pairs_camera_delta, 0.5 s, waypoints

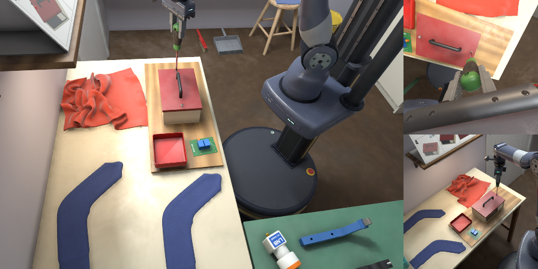R -83 -355 963, -10 59 80, -68 -63 38, 32. Base. Camera 843, 8 -60 -80

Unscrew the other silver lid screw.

position x=+3 y=+0 z=+3 rotation rx=+5.6 ry=-31.8 rz=-42.7 grip=-32 | base forward=+0 left=+0 turn_left=+0.0
